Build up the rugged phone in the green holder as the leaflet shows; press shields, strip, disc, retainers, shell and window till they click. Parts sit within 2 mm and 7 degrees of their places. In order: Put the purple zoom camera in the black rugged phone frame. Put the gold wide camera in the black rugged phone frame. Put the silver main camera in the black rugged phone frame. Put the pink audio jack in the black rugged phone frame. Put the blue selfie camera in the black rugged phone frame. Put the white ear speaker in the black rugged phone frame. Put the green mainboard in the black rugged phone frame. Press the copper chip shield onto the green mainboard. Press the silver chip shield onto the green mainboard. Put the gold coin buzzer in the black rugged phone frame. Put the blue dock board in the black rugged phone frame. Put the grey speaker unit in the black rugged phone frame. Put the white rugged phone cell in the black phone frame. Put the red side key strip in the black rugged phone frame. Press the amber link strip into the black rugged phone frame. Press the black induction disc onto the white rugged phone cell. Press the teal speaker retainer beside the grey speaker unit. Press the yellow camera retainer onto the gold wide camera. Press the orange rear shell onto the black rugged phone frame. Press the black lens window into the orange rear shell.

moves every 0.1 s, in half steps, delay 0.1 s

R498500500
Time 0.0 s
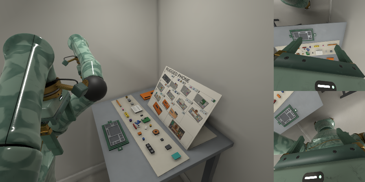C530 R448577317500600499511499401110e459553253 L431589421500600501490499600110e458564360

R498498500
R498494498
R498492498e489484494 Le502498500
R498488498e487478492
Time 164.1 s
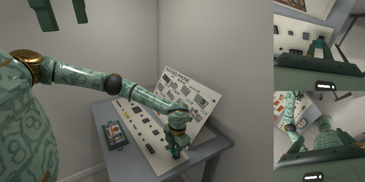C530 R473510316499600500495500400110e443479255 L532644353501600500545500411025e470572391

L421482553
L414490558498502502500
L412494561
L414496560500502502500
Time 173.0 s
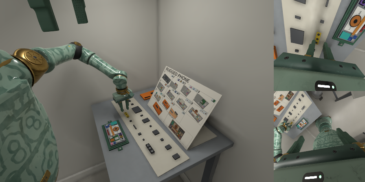C530 R473509316499600499495499400110e443479255 L473641428500600500411500454027e414547444

hold
hold
L503516504
L507532507
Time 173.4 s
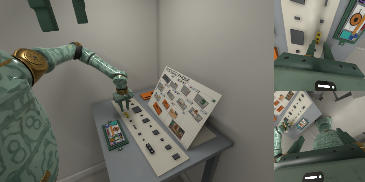C530 R473509316499600500495499400110e443479255 L473643429500600500411500455027e415548444

L507534505
L505530503
L500524502
L500518500
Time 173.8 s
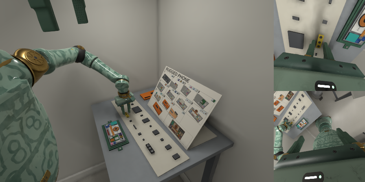C530 R473509316499600499495499400110e443479255 L474650430500600500411500455027e417553443

L500512498
L500508498
hold
hold
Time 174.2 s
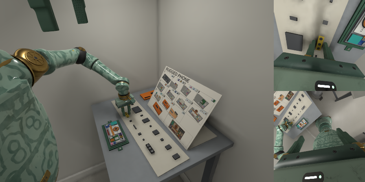C530 R473509316499600499495499400110e443479255 L474652430500600500411500455027e418554443

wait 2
L500500500500502500493
hold
L500498500500500500493
hold
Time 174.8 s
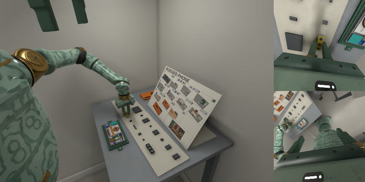C530 R473509316499600499495499400110e443479255 L474652430500600500410500455017e418554443

hold
L498492498
L498482498500500500493
L499472492500500500504
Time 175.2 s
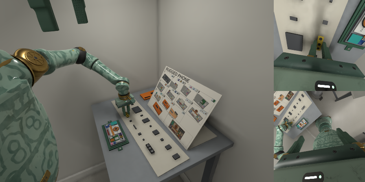C530 R473510316499600499495499400110e443479255 L474651430500600500411500455017e417553443

L499466482
L496464462
L493466442
L490468425500502500500
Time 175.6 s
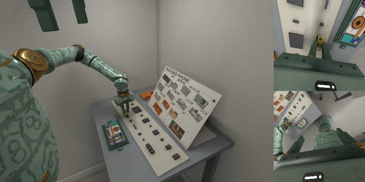C530 R473510316499600499495499400110e443479255 L474643423500600500411500455017e416550444

L488474415500504500500
L490482410
L490492409500504500500e529522491
L492508410500504500500
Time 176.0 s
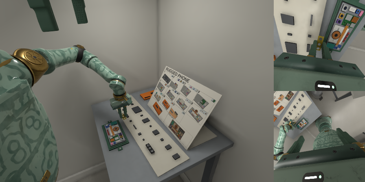C530 R473509316499600499495499400110e443480255 L472639404500600500410500457017e420553442

L494520414
L495526428498502500500
L497524446500504500500
L498522462
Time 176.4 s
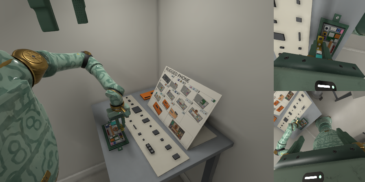C530 R473509316499600499495499400110e443480255 L471643387500600500409500459017e428563438

L500518478
L500510490
L499502496
hold
